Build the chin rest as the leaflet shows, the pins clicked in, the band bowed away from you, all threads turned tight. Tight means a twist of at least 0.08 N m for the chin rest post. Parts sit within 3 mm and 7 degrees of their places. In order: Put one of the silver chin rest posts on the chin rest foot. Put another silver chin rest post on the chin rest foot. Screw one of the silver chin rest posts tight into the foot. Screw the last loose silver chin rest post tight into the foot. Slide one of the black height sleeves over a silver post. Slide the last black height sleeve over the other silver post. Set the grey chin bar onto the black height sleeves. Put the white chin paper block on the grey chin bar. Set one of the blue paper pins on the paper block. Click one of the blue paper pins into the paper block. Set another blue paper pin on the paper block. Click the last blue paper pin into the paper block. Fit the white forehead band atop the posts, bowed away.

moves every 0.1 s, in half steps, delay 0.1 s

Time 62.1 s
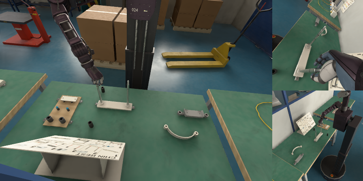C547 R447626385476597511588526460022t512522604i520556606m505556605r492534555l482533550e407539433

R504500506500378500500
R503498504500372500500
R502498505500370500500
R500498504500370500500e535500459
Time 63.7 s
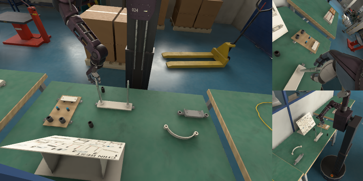C547 R446627384526597496405526516022t512522604i520556606m505556605r492534556l482533550e421534416

R504498497500374500500e457514542
R503500499500372500500e448526557
R504498497498372499500e452522557
R505500498498372499500e459514551
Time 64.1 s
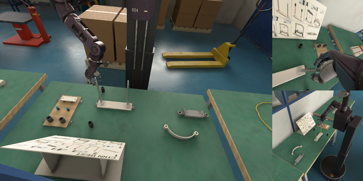C547 R446626384520596517426526438022t512522604i520556606m505556605r492534556l482533550e414535422

R507500499498372499500e464504547
R506500501500372500500e474500536
R506498501500374500500e483492521
R506498501500376500500
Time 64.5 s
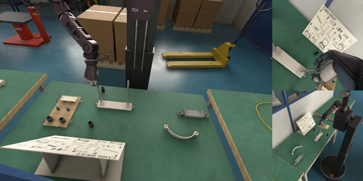C547 R447627385500596527499527404022t512522604i520556606m505556605r492534556l482533550e407537431

R504498500498406499500
R503498499498452499500
R502500501500486500500
hold
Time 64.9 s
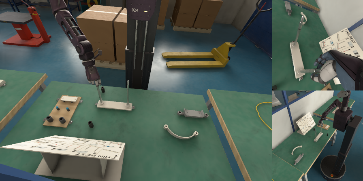C547 R447626384487597523548526416022t512522604i520556606m505556605r492534556l482533550e408532430

hold
Rt500505500i499494500m500495500
hold
R504498502t500505500i500494500
